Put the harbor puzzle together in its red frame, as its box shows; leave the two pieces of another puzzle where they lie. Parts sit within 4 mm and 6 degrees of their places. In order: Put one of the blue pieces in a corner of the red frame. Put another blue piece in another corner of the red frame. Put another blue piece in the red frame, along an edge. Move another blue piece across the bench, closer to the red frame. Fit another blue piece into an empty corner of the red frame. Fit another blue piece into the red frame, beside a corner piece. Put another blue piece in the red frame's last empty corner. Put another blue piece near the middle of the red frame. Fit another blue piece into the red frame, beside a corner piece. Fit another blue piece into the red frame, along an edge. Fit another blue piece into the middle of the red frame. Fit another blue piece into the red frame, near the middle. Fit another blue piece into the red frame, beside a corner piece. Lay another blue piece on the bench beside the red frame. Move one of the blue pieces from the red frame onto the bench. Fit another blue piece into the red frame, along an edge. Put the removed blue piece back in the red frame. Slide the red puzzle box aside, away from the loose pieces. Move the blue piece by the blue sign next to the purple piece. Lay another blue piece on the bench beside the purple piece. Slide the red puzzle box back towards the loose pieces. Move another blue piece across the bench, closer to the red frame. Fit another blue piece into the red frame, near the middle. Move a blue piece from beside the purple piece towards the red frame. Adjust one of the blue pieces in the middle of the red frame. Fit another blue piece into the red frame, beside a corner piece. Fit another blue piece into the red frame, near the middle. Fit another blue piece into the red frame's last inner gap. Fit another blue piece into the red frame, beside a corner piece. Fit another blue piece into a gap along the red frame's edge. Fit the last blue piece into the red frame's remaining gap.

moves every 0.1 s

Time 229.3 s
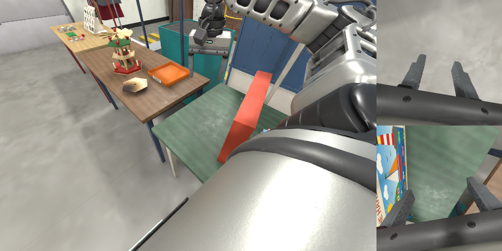C551 R511563353500600500402500518088e578526331 L360557239500600500530500405044e382522173 E460551

B500500535
R501500500 B500500518
L500500501 B504500506
R502500500500500500500 L501500502 B515500502
B531500506
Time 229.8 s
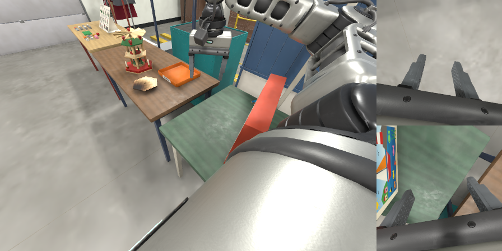C551 R511563353500600500402499518088e579526331 L360556239500600500530500405044e382522173 E460551

B545501510
B555501512
B559501513
B559500513
B553500512
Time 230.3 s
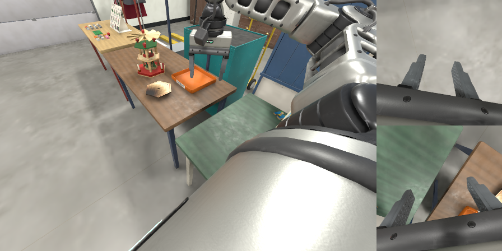C551 R512563353500600500402500518088e581526328 L360557239500600500530500405044e384522171 E460551

B544500510
B530501508
L501499498 B515501504
B503500499
B498500494
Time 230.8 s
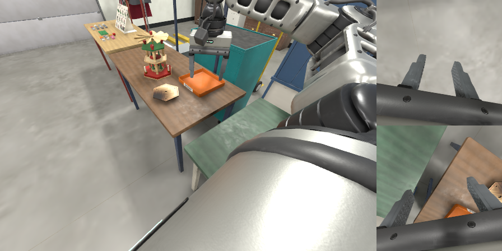C551 R512563353500600500402500518088e578526331 L360557239500600500530500405044e382522173 E460551

B498500490
B500500485
B501500480
B501500475
R501500500 L500499501 B500500471
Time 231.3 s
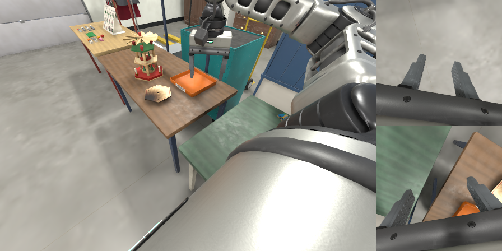C551 R512563353500600500402500518088e578526331 L360557239500600500530500405044e382522173 E460551

L500500501 B500500466
B500500462
B501500457
B500500453
R501500500 B500500449
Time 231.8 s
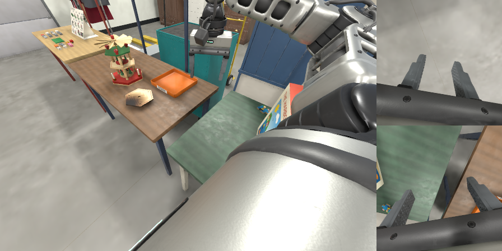C551 R512563353500600500402500518088e576526332 L360557239500600500530500405044e383522171 E460551

B500500445
B500500441
L500500501 B500500438
B500500435
B500500431
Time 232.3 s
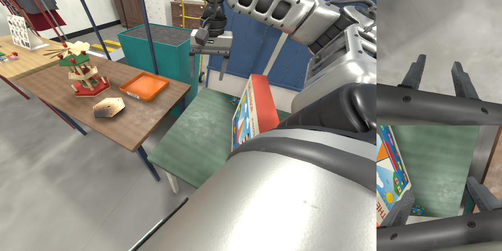C551 R512563353500600500402500518088e576526333 L360557239500600500530500405044e383522171 E460551

B500500428
B500500425
B500500423
B500500421
B500500419
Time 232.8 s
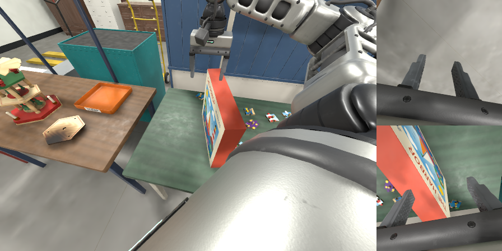C551 R512563353500600500402500518088e575526333 L360557239500600500530500405044e383522170 E460551

R501500500 L500500501 B500500416
B500500415
B500500414
B500500413
B500500412
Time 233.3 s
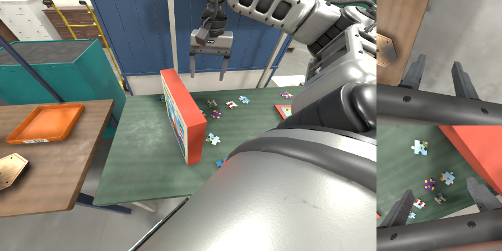C551 R512563353500600500402500518088e575526333 L360557240500600500530500405044e384522170 E460551

B500500411
B500500411
B500500411
B500500412
B500500412
